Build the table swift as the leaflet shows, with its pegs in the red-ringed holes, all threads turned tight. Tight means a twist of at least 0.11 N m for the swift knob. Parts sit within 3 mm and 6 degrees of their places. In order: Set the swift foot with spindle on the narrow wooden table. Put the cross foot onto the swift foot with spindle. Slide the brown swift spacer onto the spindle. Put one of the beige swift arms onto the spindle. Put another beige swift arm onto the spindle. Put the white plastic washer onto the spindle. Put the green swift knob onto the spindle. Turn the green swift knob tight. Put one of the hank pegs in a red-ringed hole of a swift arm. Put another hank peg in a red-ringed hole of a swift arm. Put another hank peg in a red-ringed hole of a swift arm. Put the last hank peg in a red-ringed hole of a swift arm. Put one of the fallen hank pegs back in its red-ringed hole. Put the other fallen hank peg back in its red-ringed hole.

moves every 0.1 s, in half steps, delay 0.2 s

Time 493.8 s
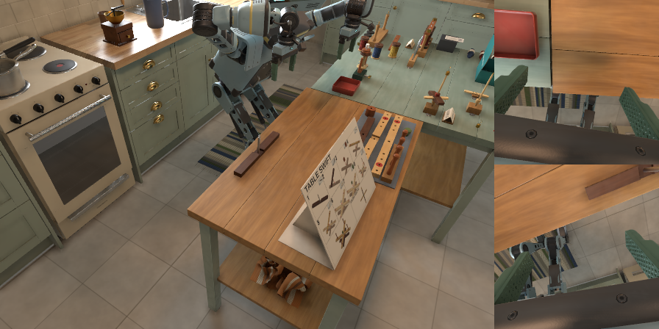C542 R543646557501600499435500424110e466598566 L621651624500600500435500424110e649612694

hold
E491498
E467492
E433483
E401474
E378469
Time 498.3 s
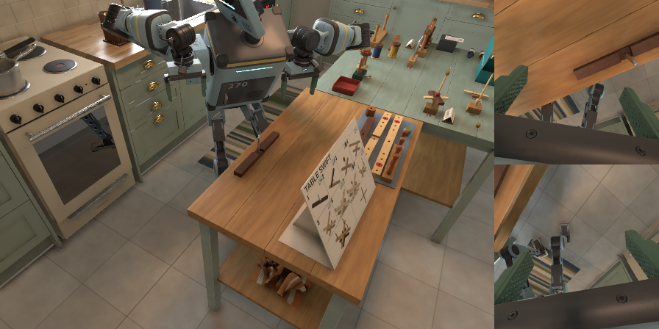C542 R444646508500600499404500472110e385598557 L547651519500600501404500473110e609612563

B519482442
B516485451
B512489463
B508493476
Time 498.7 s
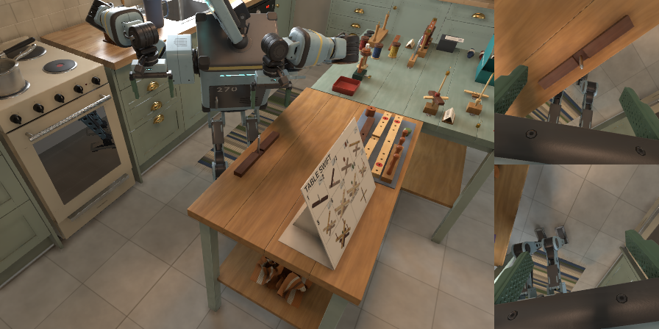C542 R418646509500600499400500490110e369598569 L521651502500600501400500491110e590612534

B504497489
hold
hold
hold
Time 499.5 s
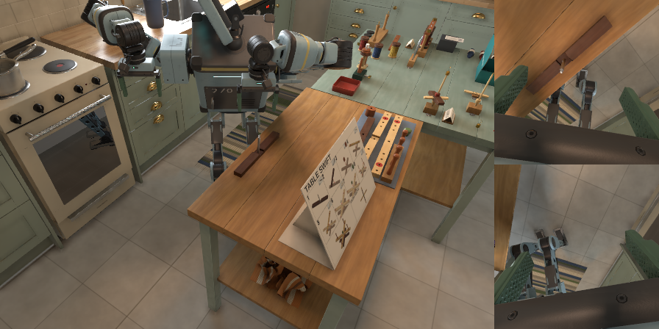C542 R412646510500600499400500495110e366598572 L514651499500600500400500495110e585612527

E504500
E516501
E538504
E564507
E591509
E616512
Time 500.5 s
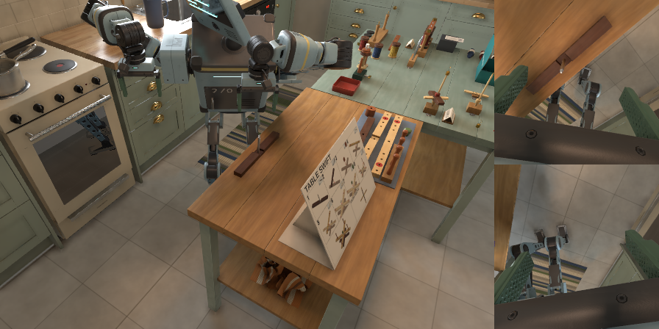C542 R412646510500600499400500495110e366598572 L514651499500600501400500495110e585612527

E673517
E669517
E659516
E643515
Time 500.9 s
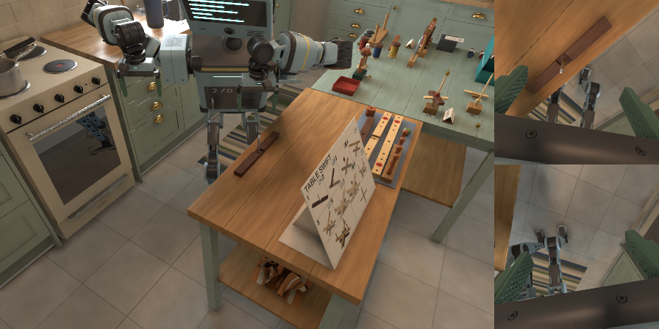C542 R412646510500600499400500495110e366598572 L514651499500600501400500495110e585612527

E624513
E600510
E573507
E544504
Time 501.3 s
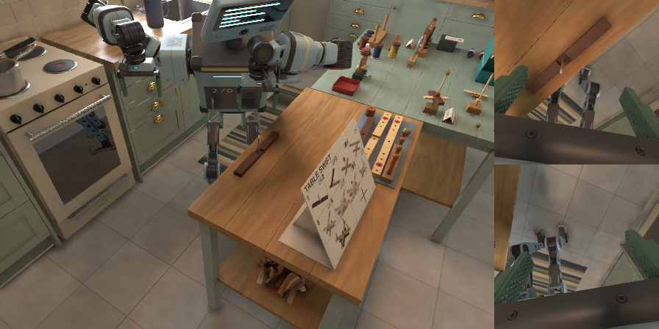C542 R412646510500600499400500495110e366598572 L514651499500600501400500495110e585612527

hold
hold
hold
hold
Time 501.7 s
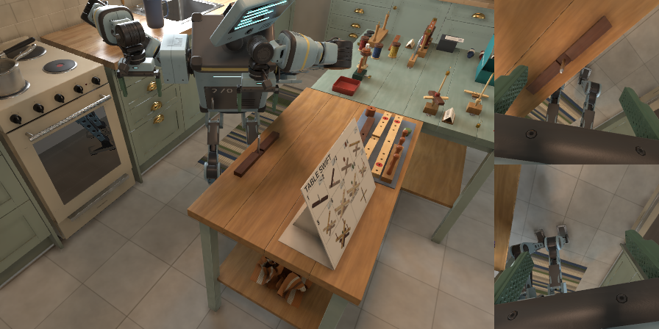C542 R412646510500600499400500495110e366598572 L514651499500600501400500495110e585612527

hold
hold
L500500500500476500460
L500500500500448500460
L500500500500422500460e499480511
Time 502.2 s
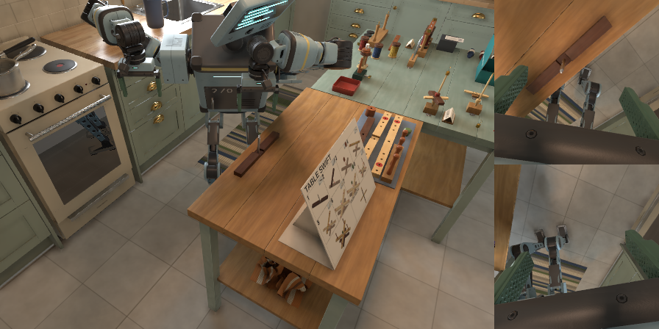C542 R412646510500600499400500495110e366598572 L514651499500600501400500493110e585612527

L500500500500404500460
L500500500500396500472e498472518
L500500500500392500500
L500498500500392500500e495470518
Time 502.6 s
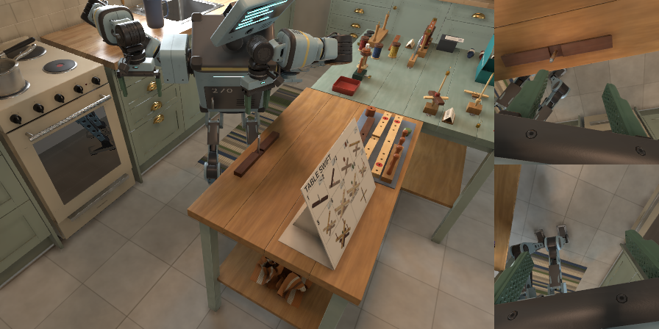C542 R412646510500600499400500495110e366598572 L514651499500600501430500429052e584606530

L500500500500396500500
L500500500500408500500e500496503
L501504501500426500500e508522488
L505524509500448500500e518540481
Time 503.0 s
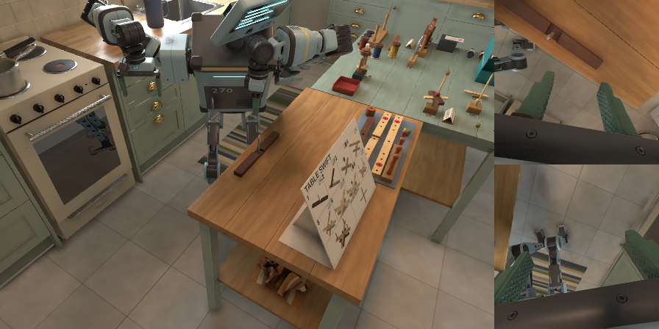C542 R412646510500600499400500495110e366598572 L514651499500600501499501400052e583602533

L509548519500466500500e526542484
L514572528500472500500e535552485
L517586533499468501500e537550490
L518594535500464500500e531540496
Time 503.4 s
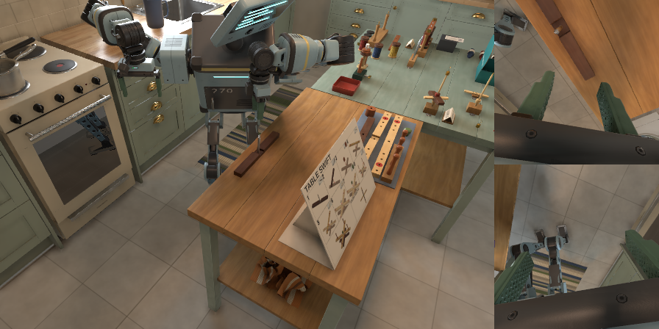C542 R412646510500600499400500495110e366598572 L516660502500600500530500405052e589612529

L518590538500464500500e528528501
L519584542500464500500e529522506
L525572548500464500500
L530552557500464500500
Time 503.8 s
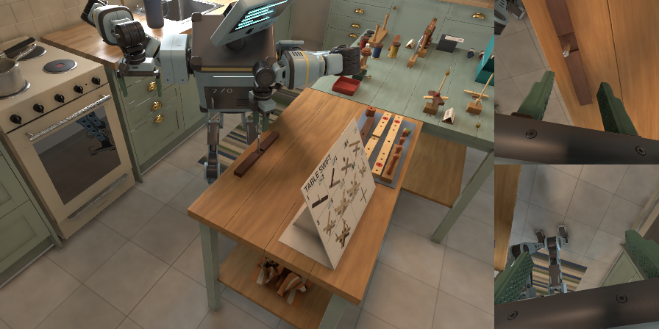C542 R412646510500600499400500495110e366598572 L520680511500600500555500417052e595619529

L530540559500464500500
L519556542501464501500
L508578517501466501500e502528490
L503576503500472500500
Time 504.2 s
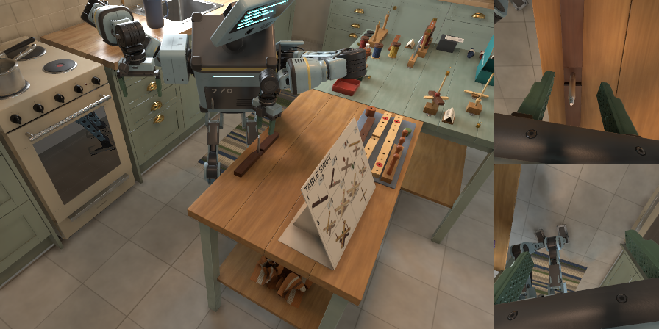C542 R412646510500600499400500495110e366598572 L526690521500600500573500432052e601621532

L500556500500480500500
L499530501500488500500
hold
hold
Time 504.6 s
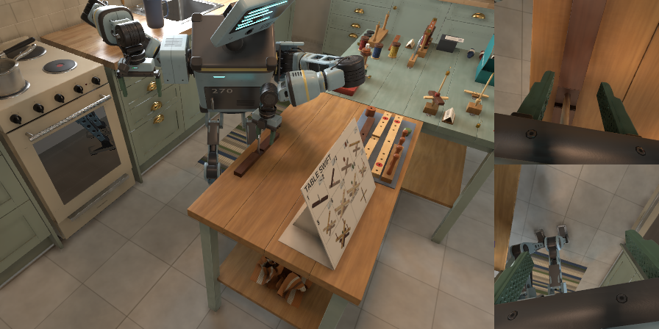C542 R412646510500600499400500495110e366598572 L526705522500600500585500447052e600627529

hold
L499518501500502500500
L494538503500504500500
L494544503
L497538503
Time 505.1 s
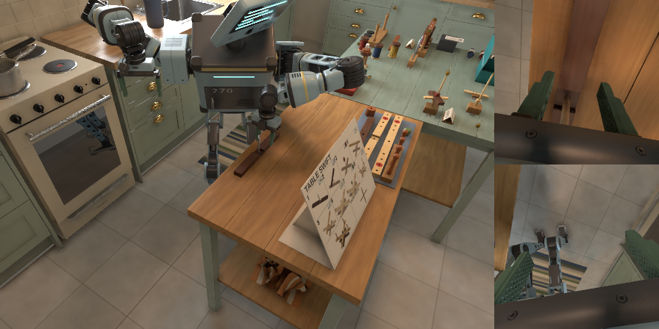C542 R412646510500600499400500495110e366598572 L526708522500600500585500447052e599630527

L501522501
L500508500
hold
L500500500500500500460
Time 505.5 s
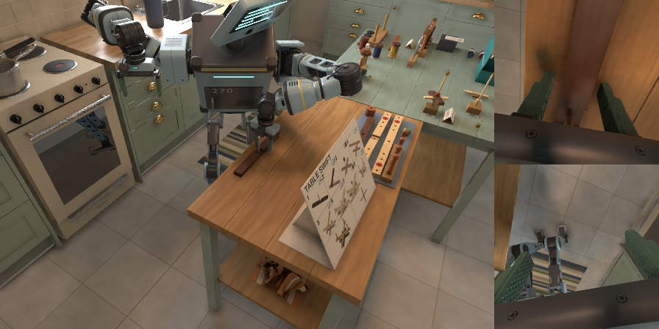C542 R412646510500600499400500495110e366598572 L526714523500600500585500447052e598633526

L500500500500500500460
L500500500500500500460
L500500500500500500490
L500500500500500500490
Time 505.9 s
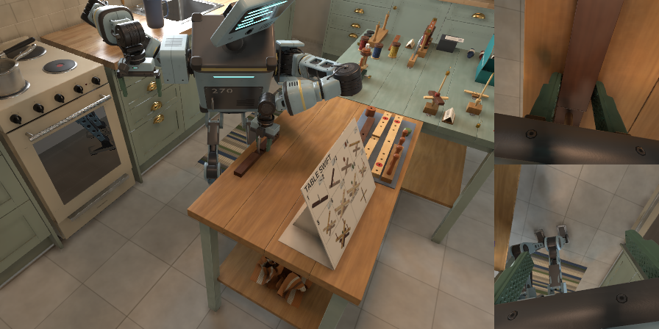C542 R412646510500600499400500495110e366598572 L525714523500600500585500447034e598634526

L500500500500500500490
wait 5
L501476499500498500500e497480506
L500456494500494500500
L499466487500484500500
L499490482500472500500
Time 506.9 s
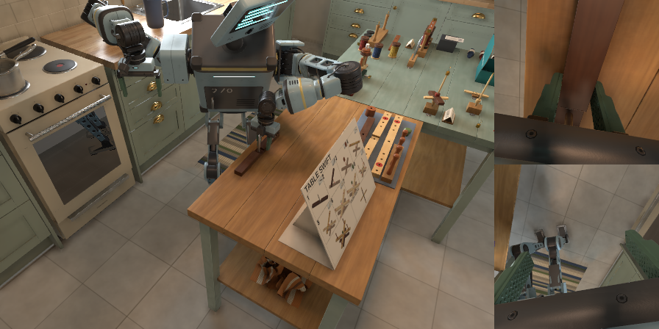C542 R412646510500600499400500495110e366597572 L526710522500600500586500448033e599630527

L498500474499466501500
L498502474499466501500
L497502476500466500500
L497502476500466500500e494496497
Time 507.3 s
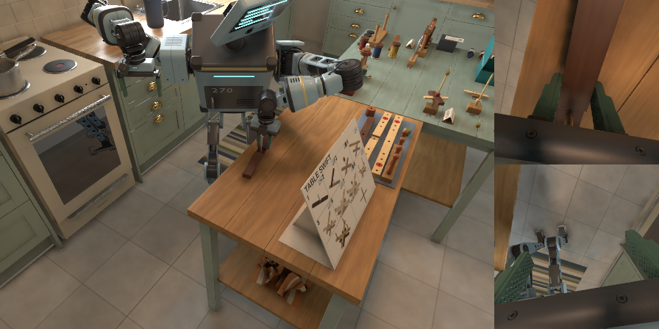C542 R412646510500600499400500495110e366597572 L525709518500600500594500467033e598630527

L500502476497466500500e493494498
L500502476497466500500e492498497
L500502476500466500500e494498497
L498502474500466500500
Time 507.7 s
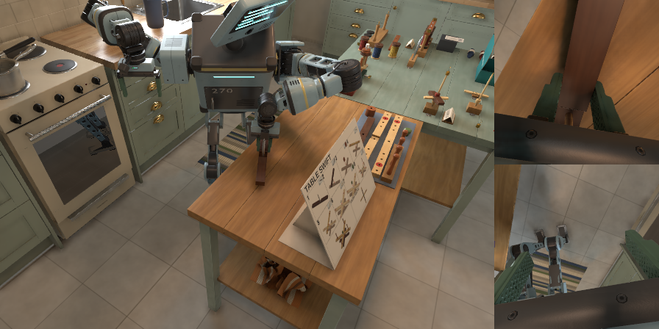C542 R412646510500600499400500495110e366598572 L525710512500600500600500496033e597630526

L498502474499466501500
L498502477499466501500
L500502476499466499500
L500502476499466499500
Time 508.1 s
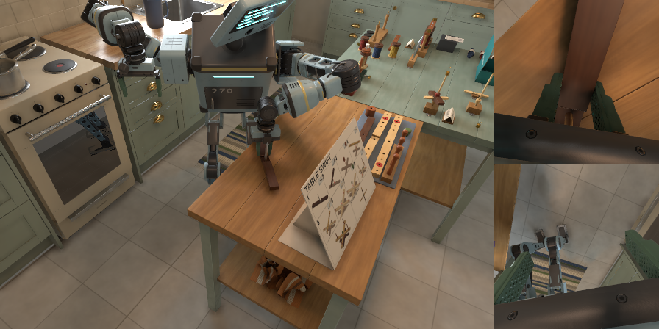C542 R412646510500600499400500495110e366598572 L525710507500600500598500522033e596631525

L500502476500466500500
L498502477500468500500
L499502482500474500500
L499500487497482500500
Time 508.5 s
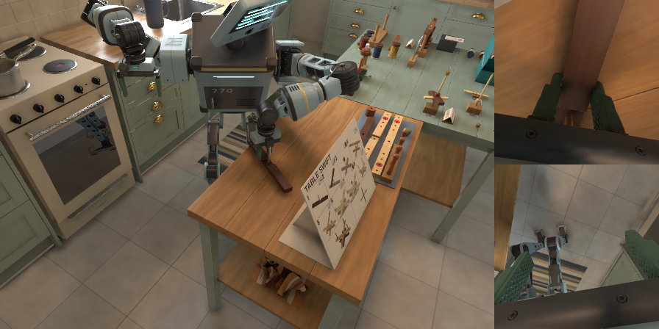C542 R412646510500600499400500495110e366598572 L524711502500600500589500546033e594632524

L499498493497490500500
L500498497
hold
L500500500500500500500
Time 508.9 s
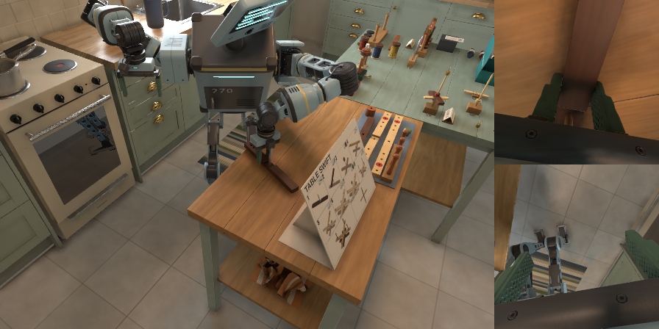C542 R412646510500600499400500495110e366598572 L524711500500600499584500554033e594632523

hold
L500502500
L500506500
L500510500
L500510500e496498498
L500508500
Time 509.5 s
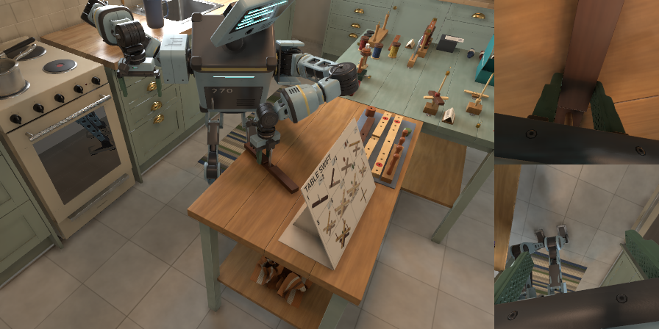C542 R412646510500600499400500495110e366598572 L524712500500600500584500554033e594633523

L500508500
L500510500
L500498500
hold
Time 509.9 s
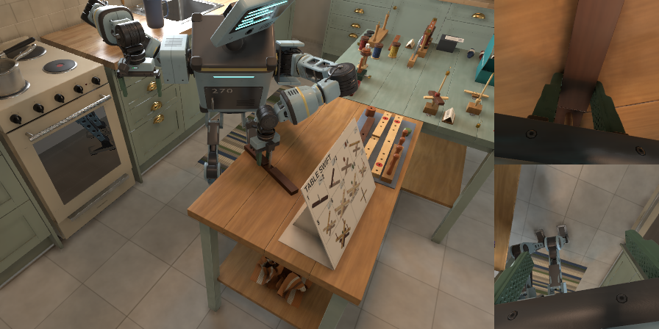C542 R412646510500600499400500495110e366598572 L524714500500600500584500554033e593633523

hold
hold
hold
hold
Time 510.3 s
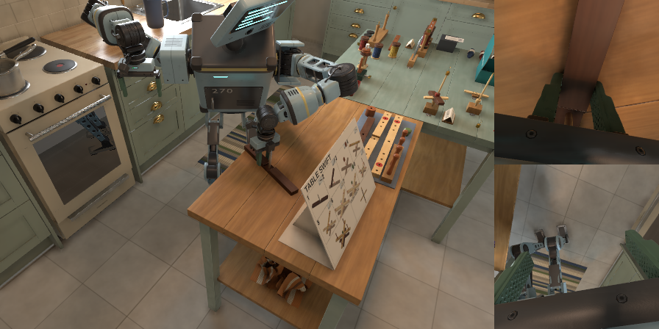C542 R412646510500600499400500495110e366598572 L524714500500600500584500554033e593633523

L501500501500500500516
hold
hold
hold
L500498500501500499506
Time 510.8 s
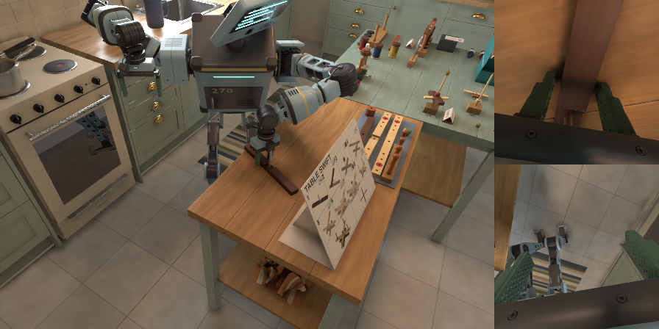C542 R412646510500600499400500495110e366598572 L524714500500600500584500554049e593633523

L501478501
L503452503499498501500
L522440524498486507500
L547442552499474511540
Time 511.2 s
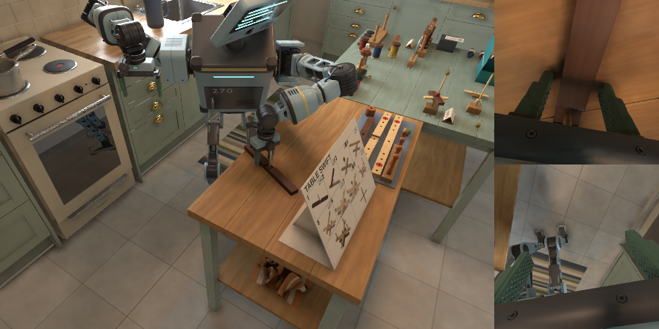C542 R412646510500600499400500495110e366598572 L525711500500600500584500554055e594630524

L562446565499468514540
L563448569498466515540e592484592
L562450568498466515500e592504601
L562450568498466515500e590532608
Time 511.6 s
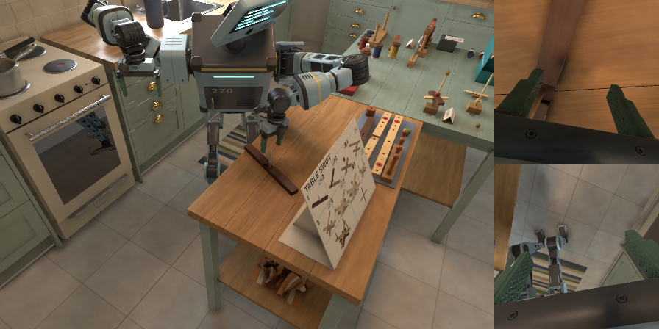C542 R412646510500600499400500495110e366598572 L535698511492600498572508569091e613626540

L568450563499466514500e585552614
L574448557499466514500e573556625
L580448546499466514500e560560632
L585448534497466514500
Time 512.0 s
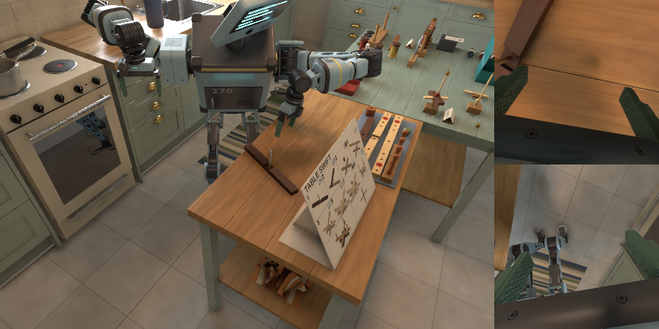C542 R412646510500600499400500495110e366598572 L549687525481598492550516585109e631635566

L591450517498468513500
L596450502498470513500
L598452486498474510500
L599456472495478507500
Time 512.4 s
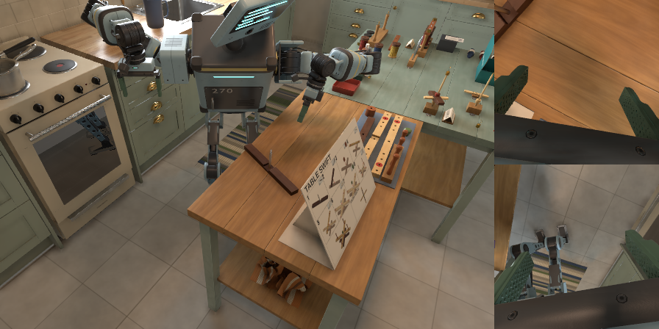C542 R412646510500600499400500495110e366598572 L568676531474595484526523594109e638647592

L597462458495480507500
L594466449497482506500
L592466446496482504500
L590466442496484504500
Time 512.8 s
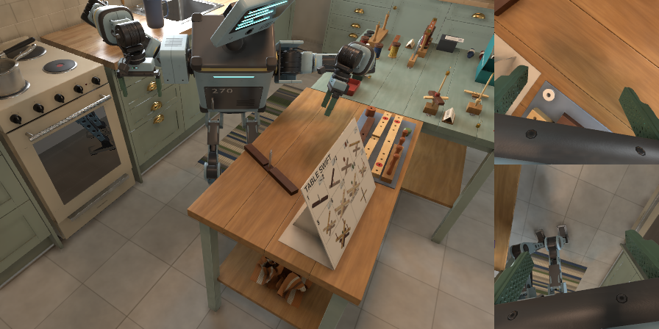C542 R412646510500600499400500495110e366598572 L589667525470593476508527596109e638650599

L592468441496484504500
L592468441494484503500
L592468443494484503500
L590468442496484504500
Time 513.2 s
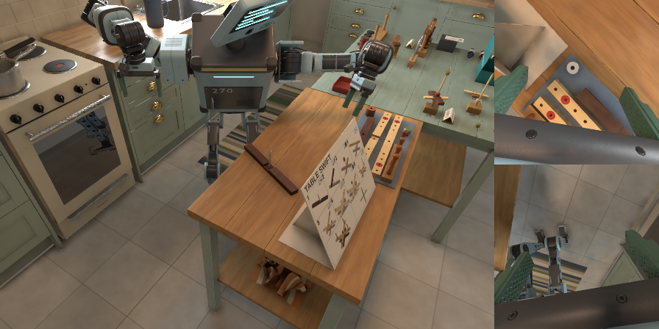C542 R412646510500600499400500495110e366598572 L609659513470590470496530595109e638647595

L590468442496484504500
L592468441496484504500
L592468441494484503500
L589468443494484503500
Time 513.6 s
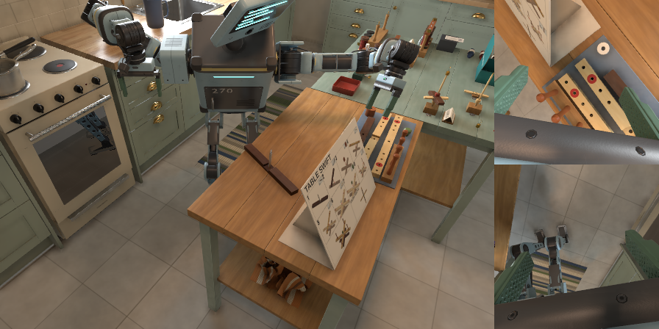C542 R412646510500600499400500495110e366598572 L628652501470588463483533593109e637643585

L574472451497486503500
L557480462499490501500
L532488476497494500500
hold
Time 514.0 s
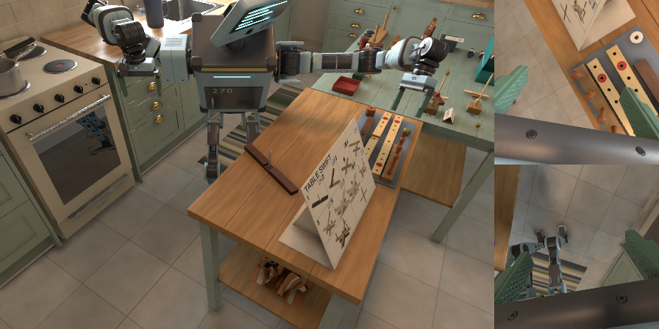C542 R412646510500600499400500495110e366598572 L646645490471586458473535590109e634637572

hold
hold
L500508508500508497460
L498518518502518496460
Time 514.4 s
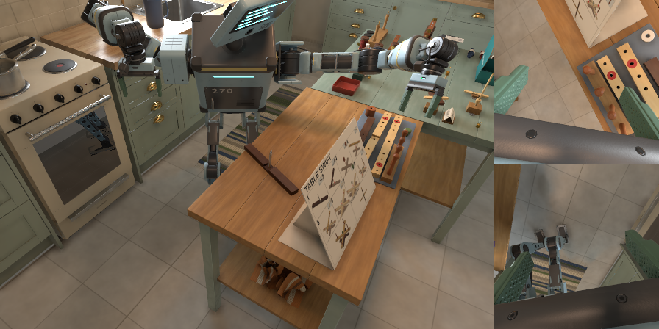C542 R412646510500600499400500495110e366598572 L648644488472585456471536589109e634637571

L496526528503526494460
L494528535503532492460
L494530538503536492463
L494532538505536493500
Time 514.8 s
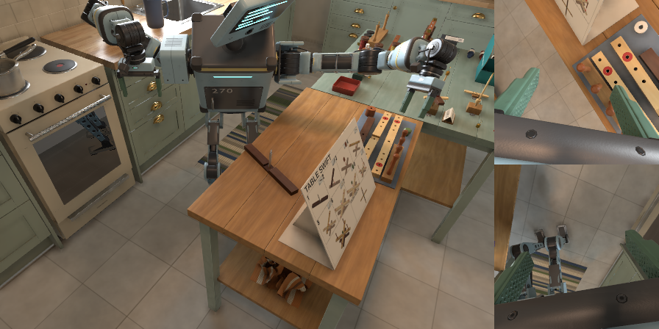C542 R412646510500600499400500495110e366598572 L648649493469587462486536592071e635639575

L494532538505534493500
L495532537503536492500
L497532538503536492500
L495532537505534490500
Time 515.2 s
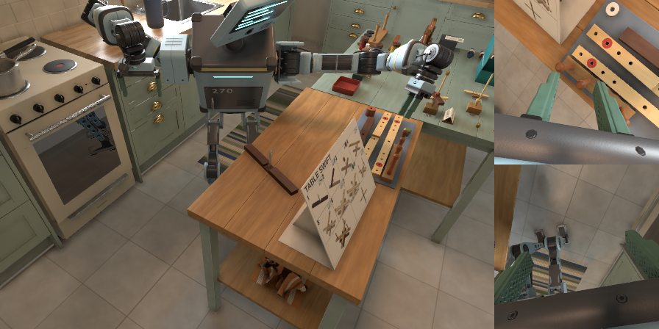C542 R412646510500600499400500495110e366598572 L646655501466590473513533593041e636642579

L495530539506534492500
L497530538505536493500
L497532538503536492500
L497532538503534492500
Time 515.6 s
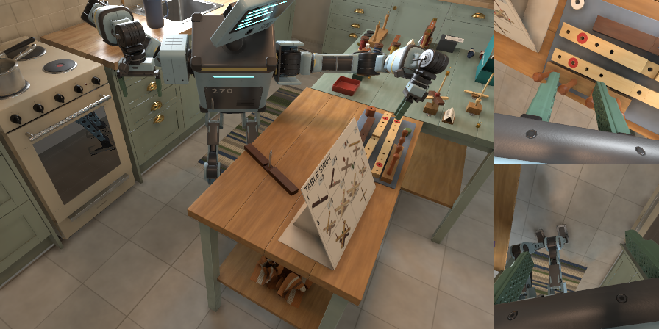C542 R412646510500600499400500495110e366598572 L646662509466593485540529587041e637644583

L497530538503534492500
L497530538503536492500
L498530537502536493500
L498532537502536493500
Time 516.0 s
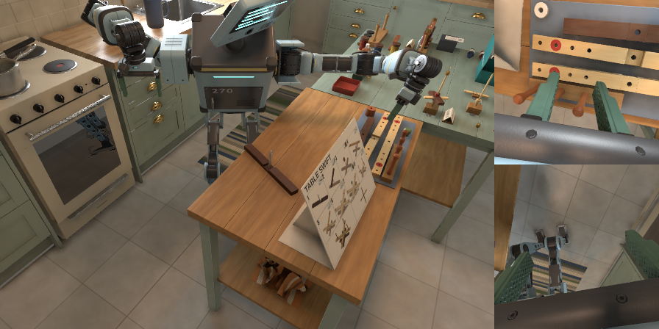C542 R412646510500600499400500495110e366598572 L645669518470595495563524573041e638646589

L497532535502534493500
L497530535500534492500
L497530535499536493500
L498530537497536494500
